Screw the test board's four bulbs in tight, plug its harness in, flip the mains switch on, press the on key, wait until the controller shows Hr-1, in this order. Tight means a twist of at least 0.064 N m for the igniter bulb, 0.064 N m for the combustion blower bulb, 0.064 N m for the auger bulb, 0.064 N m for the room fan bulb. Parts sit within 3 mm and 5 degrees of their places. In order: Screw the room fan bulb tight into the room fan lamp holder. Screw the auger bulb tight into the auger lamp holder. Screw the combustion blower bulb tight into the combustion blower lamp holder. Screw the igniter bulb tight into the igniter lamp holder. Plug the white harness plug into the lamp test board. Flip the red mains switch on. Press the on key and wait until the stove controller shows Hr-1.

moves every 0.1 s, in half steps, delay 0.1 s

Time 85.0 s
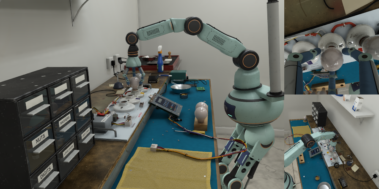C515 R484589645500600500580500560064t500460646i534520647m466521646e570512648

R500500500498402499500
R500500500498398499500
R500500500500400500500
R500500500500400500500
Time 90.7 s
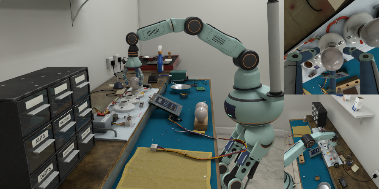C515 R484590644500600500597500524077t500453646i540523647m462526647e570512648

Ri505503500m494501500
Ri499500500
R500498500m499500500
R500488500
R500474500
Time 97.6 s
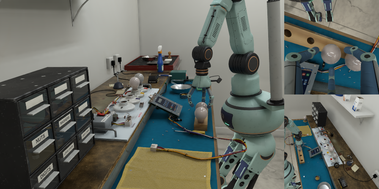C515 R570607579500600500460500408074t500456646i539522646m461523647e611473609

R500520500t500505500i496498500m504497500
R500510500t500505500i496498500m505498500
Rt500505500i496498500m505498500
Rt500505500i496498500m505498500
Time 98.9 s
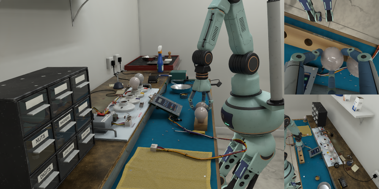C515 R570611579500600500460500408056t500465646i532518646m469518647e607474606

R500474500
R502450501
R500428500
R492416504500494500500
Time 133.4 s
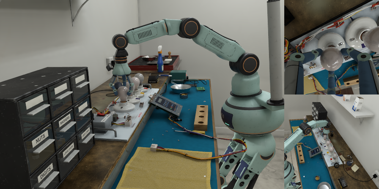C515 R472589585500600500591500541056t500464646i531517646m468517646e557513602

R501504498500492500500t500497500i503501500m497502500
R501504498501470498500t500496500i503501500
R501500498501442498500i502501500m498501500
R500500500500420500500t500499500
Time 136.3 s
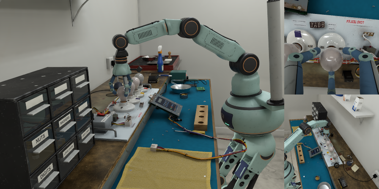C515 R472589585500600500439500420063t500461647i534519647m466520647e557513602

R500500500500504500500t500501500i495497500m505498500
R500500500500508500500i495497500m501500500
R500500500500530500500t500506498i494497498m507496498
R500500500500558500500t500512497i488493496m513492496
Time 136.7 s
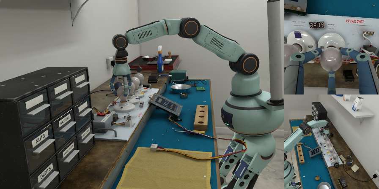C515 R472589585500600500435500424058t500462647i531517647m467519647e557513602

R500500500500582500500t500516495i482490493m518489493
R500500500500594500500
R500500500500598500500m517489494
R500498500500600500500
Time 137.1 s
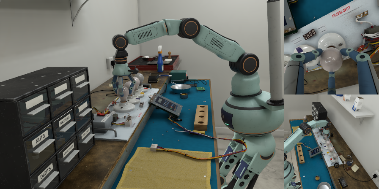C515 R472589585500600500403500476055t500465646i530517647m469519646e556514602

R502498501500600500500
R502498501499602502500
R502498501499600502500
R502498501500600500500
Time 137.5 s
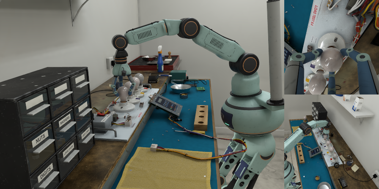C515 R472589585500600500408500540055t500465646i530517647m469519647e557513602

R502498501500600500500
R502498501500600500500
R503498499500600500500
R503498499500602500500
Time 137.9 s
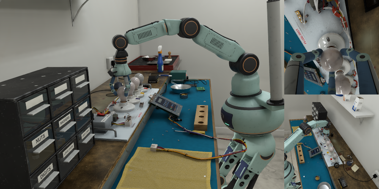C515 R472589585500600500459500591055t500465646i530517647m469519647e557513603

R503498499500600500500m516487494
R503498499500598500500
R503498499500598500500
R503498499500600500500
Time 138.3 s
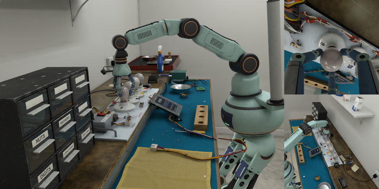C515 R472590585500600500541500591055t500465646i530517647m469519647e556514603

R503498497500602500500
R503498497500592500500
R503498497500556500500
R503498497500520500500
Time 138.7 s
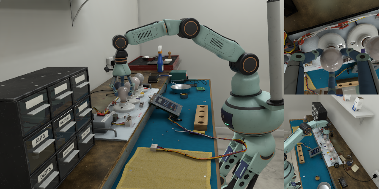C515 R472590586500600500590500544055t500465646i530517647m469518647e557513603

hold
hold
Rt500511497i486494495m512491496
R501498496500496500500t500504499i495498499m504497499
Rt500499500i501500500m499500500
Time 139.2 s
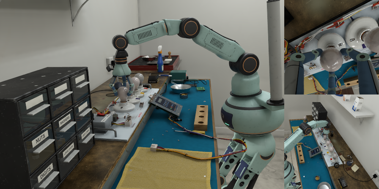C515 R472590586500600500592500540055t500464646i530517647m469518647e557513603

R503498497500490500500t500497500i503501500m497501500
R503498499500468500500t500495500i504502500m496502500
R501500498500442500500
R500500500500420500500t500498500
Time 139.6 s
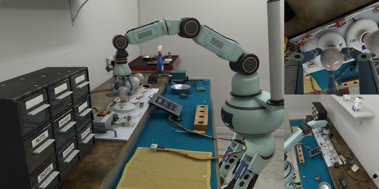C515 R472589585500600500584500554063t500460646i534519647m466520647e557513602

R500500500501404498500i502501500
R500500500501400498500i501501500m499500500
R500502500500400500500
R500500500500400500500
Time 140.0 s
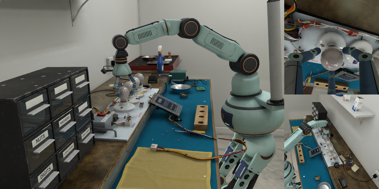C515 R472590585500600500529500596066t500459646i536520647m465521647e557513602

R500498500500400500500
R500500500498400499500t500499500
R500500500498400499500
R499500502500400500500
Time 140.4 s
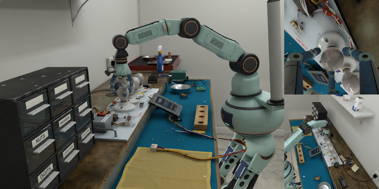C515 R472589585500600500456500590067t500459646i536520647m464521647e557513602

R500500500500400500500
R500500500500400500500
R500500500500398500500
R500500500501400498500
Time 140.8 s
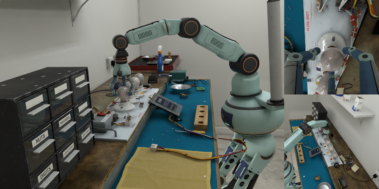C515 R472589585500600500410500544067t500458646i536520647m464521647e557513602

R500500500501402498500
R500500500500400500500
R500500500500400500500
R500500500500402500500
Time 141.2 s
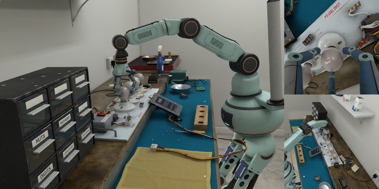C515 R472589585500600500404500471067t500458646i536520647m464521647e557513602

R500500500500408500500
R500500500500440500500
hold
hold
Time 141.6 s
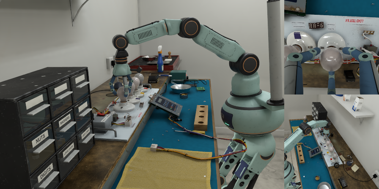C515 R472589585500600500438500421067t500458646i536520647m464521647e557513602

hold
Rt500505500i495498500m504498500
R500500500500502500500
R500500500500504500500i495498500m504497500
R500500500500508500500t500505500i495497500m504497500
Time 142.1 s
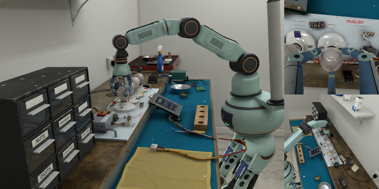C515 R472589585500600500439500421061t500462646i533519647m466519647e557513602

R500500500500532500500t500499500i495497500m499500500
R500500500500558500500t500502500i497498499m503498499
R500500500500580500500t500507498i491495497m510494497
R500500500500592500500t500513497i485491494m517490495
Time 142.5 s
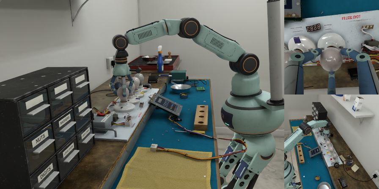C515 R472589585500600500422500437059t500462647i530518647m467519647e557513602

R500500500500598500500t500514496i483490493m518489494
R502500501500600500500
R502500501500602500500
R502498501500600500500
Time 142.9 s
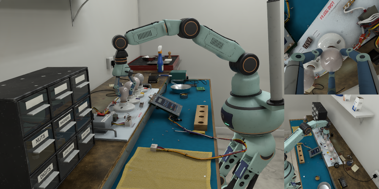C515 R472590585500600500401500513055t500465646i530517647m469519646e556514602

R502498501500600500500m517488494
R502498501500600500500
R502498501499600502500
R502498501499600502500
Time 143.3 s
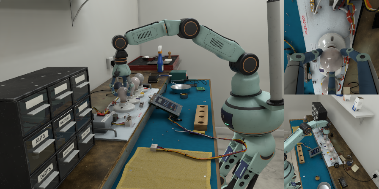C515 R472590585500600500429500571055t500465646i530517647m469519646e556514602

R503498499500600500500
R503498499500600500500i482491493m516488494
R503498499500600500500
R503498499500600500500
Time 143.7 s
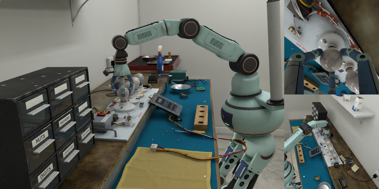C515 R472590585500600500505500600055t500465646i530517647m469519646e556514603

R503498499500600500500
R503498499502600501500
R503498497502600501500
R503498497500594500500i481493493m514487494
